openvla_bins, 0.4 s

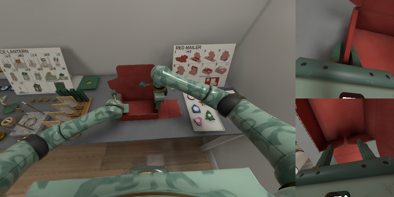R 55 21 595, -1 59 81, -5 -81 59, 65. L -169 61 637, -10 6 99, 99 -1 10, 22. Base. Head -3 53. Camera 571, 0 -60 -80

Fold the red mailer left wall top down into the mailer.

132 116 111 126 137 139 165 130 124 123 127 141 124 0 128 128 128 128 128
